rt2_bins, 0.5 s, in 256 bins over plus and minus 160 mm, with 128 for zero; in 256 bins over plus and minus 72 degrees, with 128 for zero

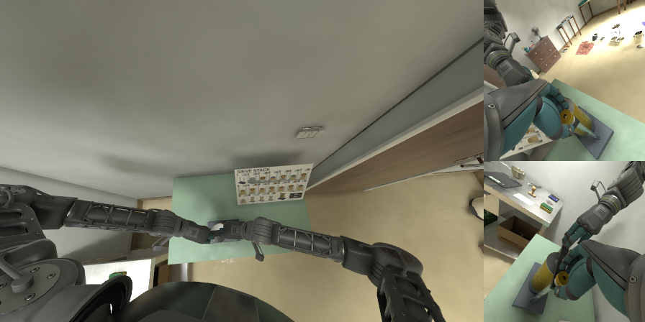R 168 43 1063, -2 1 -100, -19 98 1, 35, tips 16 22 125, 24 71 126, 6 71 125, -10 40 66. L 126 170 1062, 1 -1 -100, 7 100 -1, 33, tips 15 -23 124, 23 -71 125, 6 -71 125, -10 -40 66. Base. Head 14 69. Camera 214 14 1847, 35 9 -93, 25 -97 0

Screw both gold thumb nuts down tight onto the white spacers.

0 128 128 128 128 128 141 196 128 133 128 128 122 128 129 123 128 128 128 128 128 128 128 128 128 128 187 128 126 128 128 131 128 128 131 128 128 128 128 128 128 128 128 128
